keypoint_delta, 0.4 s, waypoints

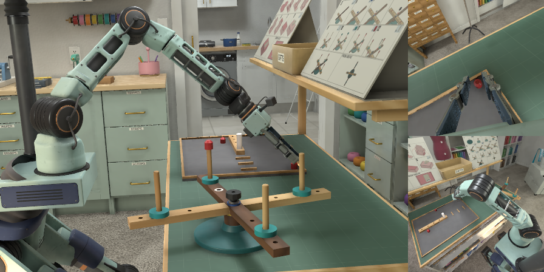R 259 407 1459, 69 71 -15, -21 0 -98, 32. Base. Camera 1204, -1 22 97, 100 4 0

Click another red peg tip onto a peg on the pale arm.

R500518498500500500500500500 B500500500
